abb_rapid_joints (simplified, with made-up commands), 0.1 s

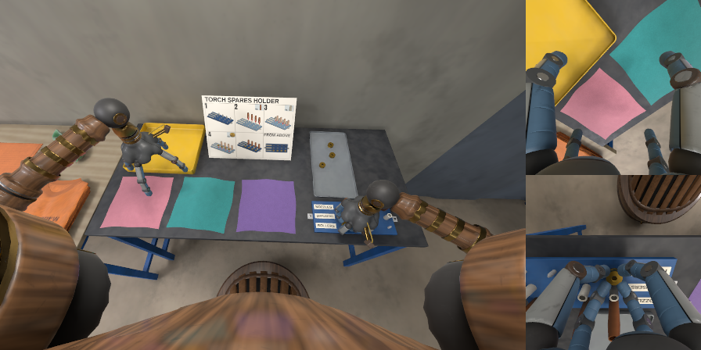R joints 93 67 -127 136 47 -84 9, 363 -330 45, 0 0 -100, 71 71 0, 24, tips 0 -21 179, 23 0 179, 0 22 179, -20 0 178. L joints 84 67 -95 119 67 -97 125, 528 442 168, 0 0 -100, 0 -100 0, 195, tips 0 110 179, 110 0 179, 0 -110 179, -110 0 179. Torso joints 469. Base. Camera 102 3 847, 51 2 -86, 3 -100 0
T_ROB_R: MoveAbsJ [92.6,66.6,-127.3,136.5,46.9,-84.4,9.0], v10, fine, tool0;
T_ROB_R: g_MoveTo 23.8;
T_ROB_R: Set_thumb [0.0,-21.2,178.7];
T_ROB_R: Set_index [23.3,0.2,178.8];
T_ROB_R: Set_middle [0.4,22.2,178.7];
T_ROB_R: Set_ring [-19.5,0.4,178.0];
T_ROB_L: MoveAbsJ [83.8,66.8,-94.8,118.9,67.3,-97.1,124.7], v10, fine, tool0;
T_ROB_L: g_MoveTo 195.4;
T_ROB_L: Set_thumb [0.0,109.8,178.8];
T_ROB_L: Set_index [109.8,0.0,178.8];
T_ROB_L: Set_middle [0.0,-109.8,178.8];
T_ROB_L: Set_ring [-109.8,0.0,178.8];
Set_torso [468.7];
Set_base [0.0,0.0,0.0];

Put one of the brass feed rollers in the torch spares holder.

T_ROB_R: MoveAbsJ [92.6,66.4,-127.9,135.9,46.4,-84.0,8.9], v40, fine, tool0;
T_ROB_R: g_MoveTo 8.9;
T_ROB_R: Set_thumb [0.0,-10.7,173.2];
T_ROB_R: Set_index [6.3,-0.8,169.9];
T_ROB_R: Set_middle [2.4,6.2,170.7];
T_ROB_R: Set_ring [-8.5,0.5,172.1];
Set_base [-0.1,-0.1,0.0];
